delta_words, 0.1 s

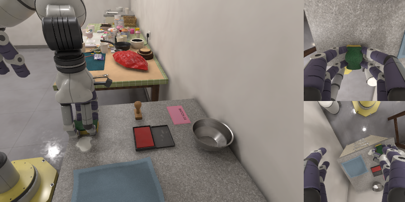R -356 176 261, 0 100 0, 20 0 98, 202, tips 30 -117 235, 29 116 235, -29 116 235, -29 -116 235. L -238 455 479, -1 100 1, 17 1 -99, 47, tips 29 36 234, 29 -37 234, -29 -37 234, -29 35 234. Camera 1352, 2 57 82, 100 -4 0

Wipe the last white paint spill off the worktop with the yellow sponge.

R right 0 tipaway 0 L right 2 up 17 near 12 tipnear 1 tipright 1 close 15t500499500i500504499m500505499r500497499
